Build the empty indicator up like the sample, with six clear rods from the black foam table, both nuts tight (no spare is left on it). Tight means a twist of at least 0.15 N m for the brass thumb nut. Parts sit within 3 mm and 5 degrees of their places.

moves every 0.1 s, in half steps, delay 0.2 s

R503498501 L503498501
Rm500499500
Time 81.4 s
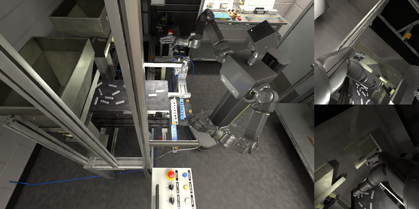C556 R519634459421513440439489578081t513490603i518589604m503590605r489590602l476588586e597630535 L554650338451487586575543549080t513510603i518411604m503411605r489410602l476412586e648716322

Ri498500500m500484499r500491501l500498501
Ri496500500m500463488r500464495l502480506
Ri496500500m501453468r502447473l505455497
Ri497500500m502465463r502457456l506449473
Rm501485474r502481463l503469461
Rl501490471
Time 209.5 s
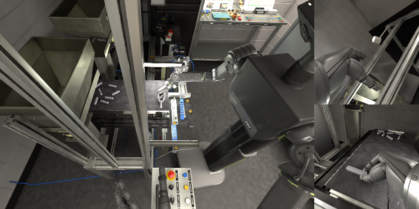C556 R514720407499582443400500502003t513527605i513548606m506536562r492534555l482533550e607664419 L496584260469487594584543533080t513510603i518411604m503411605r489410602l476412586e585650226

R502494499m500500497
R502480499i502489496m500500497r500500498l501501498
R504464498504500500500t501512496r500500498
R507448497511500500500t501508498i501491497m500500497r499500498l500500498
R515444494520500500500t502507498i501493497r499500498l500500498
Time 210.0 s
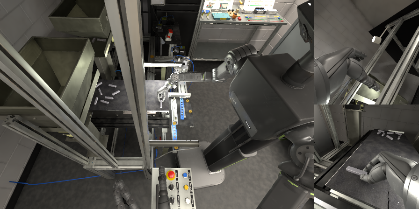C556 R514719407499582443400500502001t512528604i514547606m506537558r492534552l483533547e608664420 L496584260469487594584543533080t513510603i518411604m503411605r489410602l476412586e585650226

R521448489530500500500t502508498i501491497m500500498r500500498
R526458484539500499500t502510497i502490496m500501498r500501498l500501498
R530468483545500498500t502511497i502489496r500501498
R530474483548498499500t502512496i502488495m500501498
R530478483549498498500r500501499l500501499
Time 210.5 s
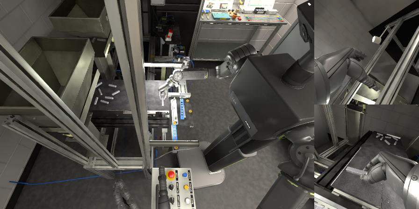C556 R518710406499592462400500502002t513527604i514547606m506538554r492535548l482534544e615660423 L496584260469487594584544533080t513510603i518411604m503411605r489410602l476412586e585650226

R530478483548498501500
R530482485549500498500r500501499
R530482485548500499500
R530486485549500498500
R530486483550500500500
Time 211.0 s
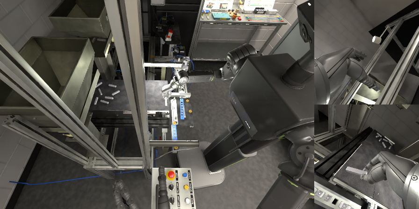C556 R524706403500600494400500501002t513528604i514547605m506538553r492536547l482535543e621662418 L496584260469487594584543533080t513510603i518411604m503411605r489410602l476412586e585650226

R531490482550500500500
R530492483549500498500
R530494485548500499500
R530496485549498498500
R530498485549498498500
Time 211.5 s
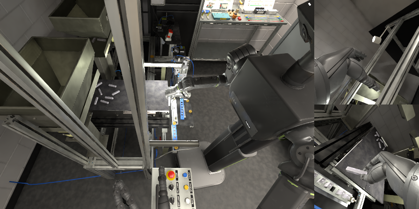C556 R529704401500596528400500501002t513528604i514547605m506538553r492536547l482535543e625665409 L496584260469487594584543533080t513510603i518411604m503411605r489410602l476412586e585650226

R530500485549500498500t502510497i501490497
R530502485548500499500t502509497i501491497
R530504485548500499500t502507498i501492498
R531506487549500498500t501506499i501493498m500500501
R530512485548500499500t501505499i501494498r500500501l500500501
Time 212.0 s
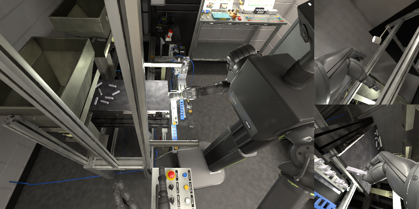C556 R535704399501584555400500501002t513528604i514547606m506538553r492536547l482535543e628666401 L496584260469487594584543533080t513510603i518411604m503411605r489410602l476412586e585650226

R529518487546500500500i501493498m500499502r500499502
R525528487539498500500t501506498i501494498l500499502
R520544491532498499500t501508497i501492497
R515554494522498499500t501509497i501491496l501500500
R508558499t501510497i502490496m500501499r500501499
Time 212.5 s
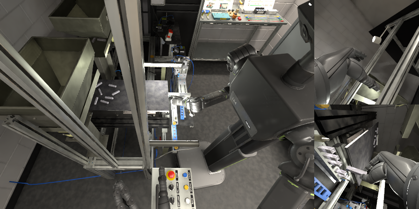C556 R540707397500561579400500500002t514527604i514547606m506537555r492535549l482534545e631667394 L496584260469487594584543533080t513510603i518411604m503411605r489410602l476412586e585650226

R504548500t501511497i502489496l500501499
R503536501t501512497i502488496r500501498
R503522501t501512496m500500499l500500499
R503512501t500508498i501491497
Rt500505499i500494498r499500500
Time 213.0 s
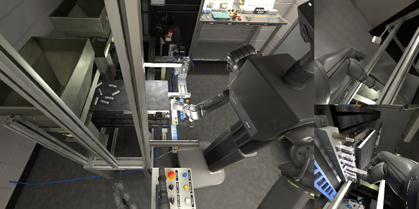C556 R541716397500557582400500500002t514528604i514547606m506538554r492536548l482535544e629668393 L496584260469487594584543533080t513510603i518411604m503411605r489410602l476412586e585650226

Rm500499501r500499502l500500501
Rm500499502l500499502
hold
R501500502
R499500503
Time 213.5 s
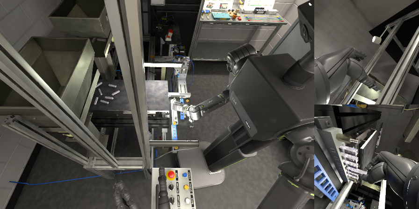C556 R541717397500557582400501500002t513527605i513547606m506537555r492535549l482534545e629668393 L496584260469487594584543533080t513510603i518411604m503411605r489410602l476412586e585650226

R498502505498498501500
hold
R500504504
R501508502
R503510501
R503512501
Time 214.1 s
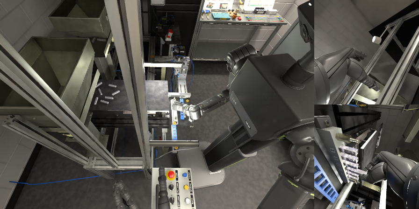C556 R541718397499558582400500499002t513527605i513547606m506537555r492535549l482534545e629668393 L496584260469487594584543533080t513510603i518411604m503411605r489410602l476412586e585650226

R503512501
R500514500
R501514502
R501514502
R503512501
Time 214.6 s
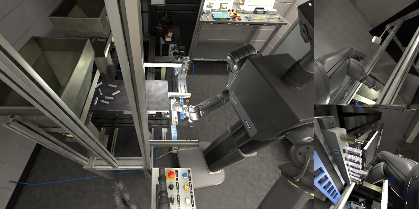C556 R541720397499558582400500499002t513527605i513547606m506537555r492535549l482534545e628668393 L496584260469487594584543533080t513510603i518411604m503411605r489410602l476412586e585650226

R503512501
R503514501
R503514501
R501512502
R501508502
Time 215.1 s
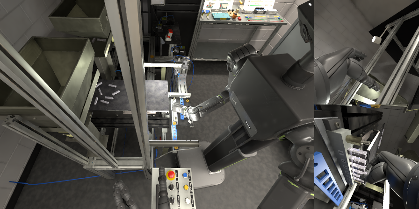C556 R541723397499558582400500499002t513527605i513547606m506537555r492535549l482534545e627669393 L496584260469487594584543533080t513510603i518411604m503411605r489410602l476412586e585650226

hold
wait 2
Rt500503499i500497499
R503498501t501500500i500499500
Rt500499500i500501500
Rt500498500i500502500
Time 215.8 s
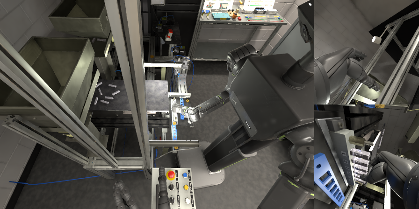C556 R541724397499558582400500499003t513526605i513548606m506537555r492535549l482534545e627669393 L496584260469487594584543533080t513510603i518411604m503411605r489410602l476412586e585650226

Rt500498500i500502500
Rt500497500i500503500
Rt500495500i499508500m500500502r500500502l500500501
Rt500498500m500500504r500498503l500499503
Ri500504500m500500504r500498503
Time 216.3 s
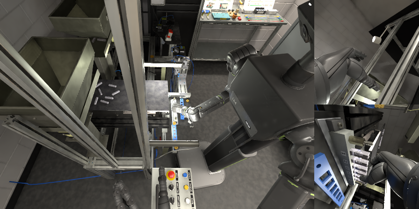C556 R541724397499558582400500499011t513522605i513554606m506537556r492535550l482534545e627669393 L496584260469487594584543533080t513510603i518411604m503411605r489410602l476412586e585650226

Rt500501500m499500504r500498503l501499503
R501492502t500498500i500503500m499499503r500500502
R501480502t500492500i500508499m500500502
R505464502497500499500m500500502r500500501l500500501
R512452503491500499500r500500501
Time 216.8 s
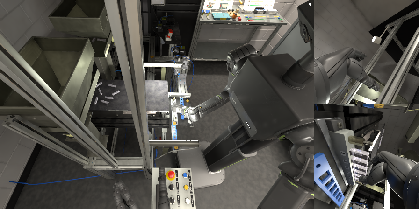C556 R541723397499558582400500499016t513519605i513559606m505536561r492533554l482533549e627669393 L496584260469487594584543533080t513510603i518411604m503411605r489410602l476412586e585650226

R523454508480502500500e534478524
R535466511468504501500r500501501e542470532
R544480516460506502500e545464548
R551494517453508503500e545456555
R550504515453508503500
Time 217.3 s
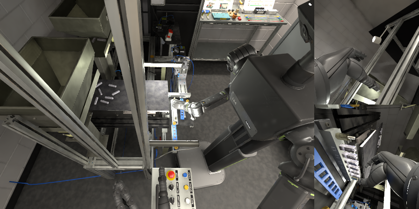C556 R545716398501569572400500501024t513514605i513564605m505536563r492534555l482533550e634664398 L496584260469487594584543533080t513510603i518411604m503411605r489410602l476412586e585650226

R550514515452508501500
R543528514459506500500
R538542512466506502500
R527552508475504502500
R518556505
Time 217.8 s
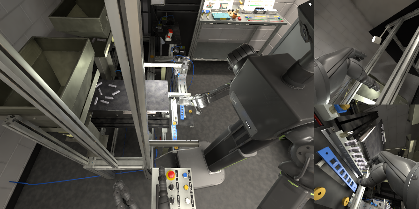C556 R554720400503587548400501505024t513514605i513564605m505536563r492534555l482533550e642656406 L496584260469487594584543533080t513510603i518411604m503411605r489410602l476412586e585650226

R508550503
R503538501
R503524501
R503512501
hold
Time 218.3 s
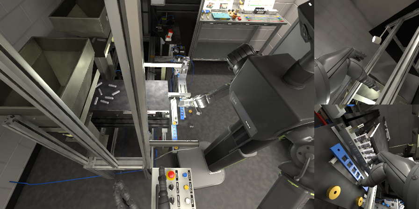C556 R556729401503590543400500506024t513514605i513564605m505536563r492534555l482533550e642656406 L496584260469487594584543533080t513510603i518411604m503411605r489410602l476412586e585650226

hold
hold
R502510499
R502518499500502500500
R502530499
R503534501
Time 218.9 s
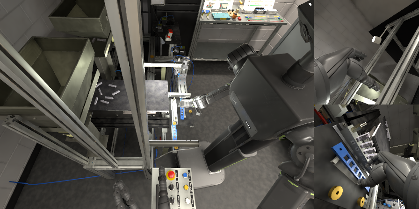C556 R556731400503590543400500506024t513514605i513564605m505536563r492534555l482533550e641657405 L496584260469487594584543533080t513510603i518411604m503411605r489410602l476412586e585650226

R503530501
R503522501e492506501
hold
hold
hold
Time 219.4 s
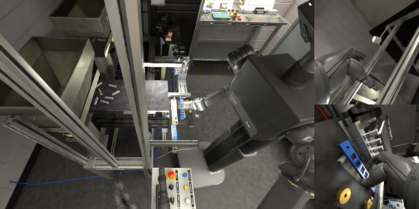C556 R556736400503590543400500507024t513514605i513564605m505536563r492534555l482533550e640659403 L496584260469487594584543533080t513510603i518411604m503411605r489410602l476412586e585650226

Rt500504500i500498500
Rt500506500i500496500
Rt500506500
Rt500505499i500496500
Rt500505500i500496500
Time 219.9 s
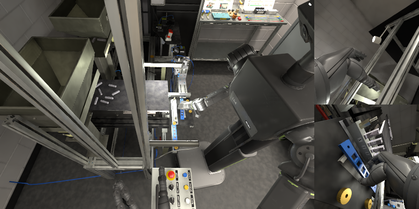C556 R556736400503590543400500507017t513519605i513561605m505536563r492534555l482533550e639659404 L496584260469487594584543533080t513510603i518411604m503411605r489410602l476412586e585650226

Rt500504500
Rt500504500i500496500
Rt500502499i500498499
Rt500508498i500492498m500500498r500500499l500500499
Rt501513496i502487496m500500497r500500497l501500498
Rt501514496i502486497
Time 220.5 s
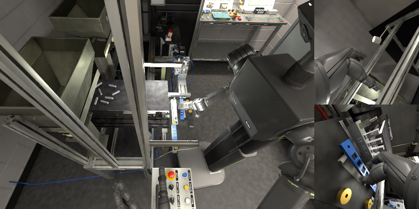C556 R556736400503590543400500507012t513523604i513558605m505536562r492534555l482533549e639659404 L496584260469487594584543533080t513510603i518411604m503411605r489410602l476412586e585650226

Rt501514496m500500497l501501498
Ri501486496m500500497r500500498l500500498
Rr500500498l500500498
Rm500500497r500500498l500500498
hold
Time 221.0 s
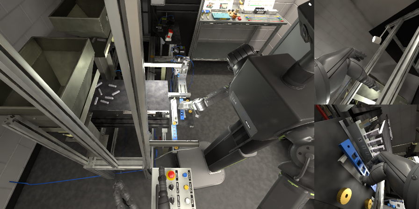C556 R556736400503590543400500507011t513523604i513557605m505536557r492534551l482533546e639659404 L496584260469487594584543533080t513510603i518411604m503411605r489410602l476412586e585650226

Rm500500497r499500498l500501498
R502496499
R502490499
R503480501m500501499r500501498l500501499
R501466502
R501450502
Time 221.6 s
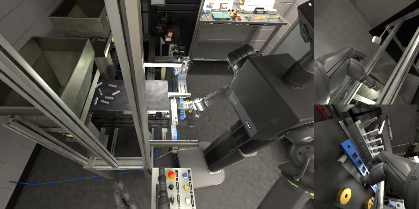C556 R556735400503590543400500507011t513523604i512557605m505537554r491534548l482534544e640658404 L496584260469487594584543533080t513510603i518411604m503411605r489410602l476412586e585650226

R498434501
R490424498500498500500
R477416492500496500500
R462424488500494500500
R447438484500494500500
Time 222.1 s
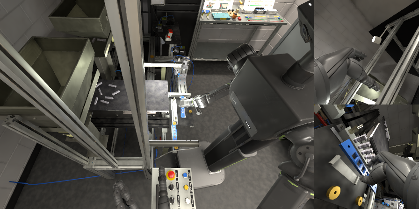C556 R555723400503591542400500506011t513523604i512557605m505537553r492535547l482535543e642655407 L496584260469487594584543533080t513510603i518411604m503411605r489410602l476412586e585650226

R442460481500492500500e453528516
R440480482498492501500
R450498485
R465512489498496501500
R480518493500496500500
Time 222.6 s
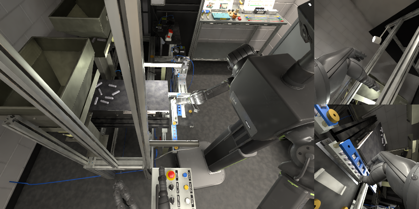C556 R545715397501591542400500502011t513523604i512557605m505537553r492535547l482535543e634660410 L496584260469487594584543533080t513510603i518411604m503411605r489410602l476412586e585650226

R492518497
R497514499
hold
hold
hold
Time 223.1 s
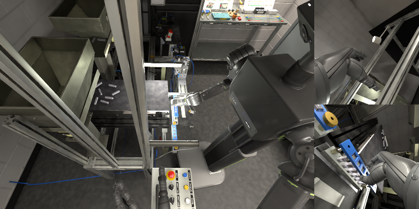C556 R541718395500591542400501500011t513523604i512557605m505537553r492535547l482535543e631662409 L496584260469487594584543533080t513510603i518411604m503411605r489410602l476412586e585650226

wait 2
R505502502
R505506502498500501500
R505508502
R503508501
R503506501
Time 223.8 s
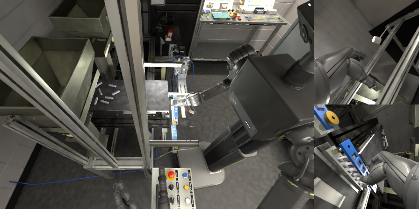C556 R541719395500591542400500500011t513523604i512557605m505537553r492535547l482535543e631662409 L496584260469487594584543533080t513510603i518411604m503411605r489410602l476412586e585650226

R503504501
R503504501
R503504501
Rt500514496r500501500
R501504502
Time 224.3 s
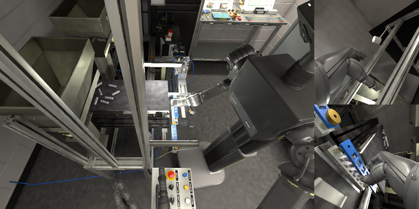C556 R542720396500591542400500500011t513523604i512557605m505537553r492535547l482535543e631662409 L496584260469487594584543533080t513510603i518411604m503411605r489410602l476412586e585650226

R501504502
R501506502
R503506501
R503508501
R503508501
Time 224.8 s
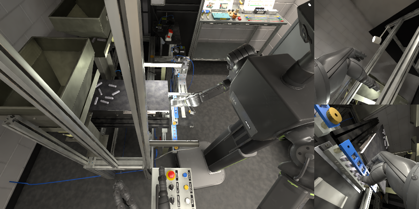C556 R541721396500591542400500500011t512523604i512557605m505537553r492535547l482535543e631662408 L496584260469487594584543533080t513510603i518411604m503411605r489410602l476412586e585650226

R503510501
R500512500
R500512500
hold
hold
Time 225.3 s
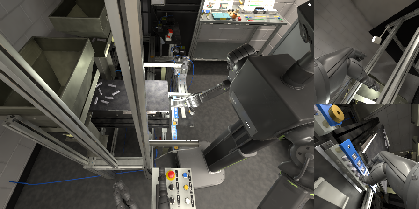C556 R541723396500591542400500500011t512523604i512557605m505537553r492535547l482535543e631663408 L496584260469487594584543533080t513510603i518411604m503411605r489410602l476412586e585650226

R503500501
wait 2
Rt500507498i501493498
R503498501t500499500i500499500
Ri500501500
Rt500499500i500501500
R501498502t500498500i500502500
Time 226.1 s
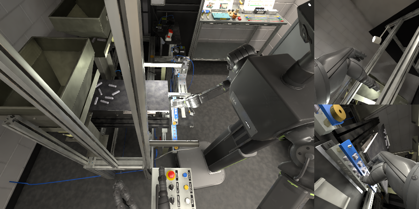C556 R542724395500591542400500500014t512521604i512559605m505537553r492535547l482535543e631663408 L496584260469487594584543533080t513510603i518411604m503411605r489410602l476412586e585650226

Rt500497500i500503500
Rt500494500i500505500m500499503r500500501l500500501
Ri500503500m500500505r500499505l500498505
Rm500500505
R503494501t501499500m500500505r500499503l500499502
R503482501m500500504r500500502l500500501
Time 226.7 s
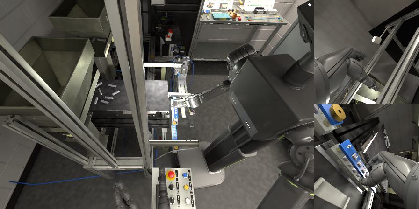C556 R541724396500591542400500500022t512516604i512563605m505537558r492534551l482533547e631663408 L496584260469487594584543533080t513510603i518411604m503411605r489410602l476412586e585650226

R506466504m500500503l501500501
R513450510503504501500r500500502l501499502
R533448527504512500500m500500501l500500501
R560458548506522499500r500500502l500500501e551462506
R585478570508530499500
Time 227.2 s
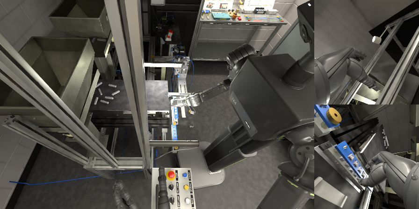C556 R543717397501591542400500502022t513515604i512563605m505537562r492534554l482532549e633661409 L496584260469487594584543533080t513510603i518411604m503411605r489410602l476412586e585650226

R599496584510536498500l500500501
R603514588511538500500
R600528585511536500500
R586542572510530498500
R565556555508524499500e518488490
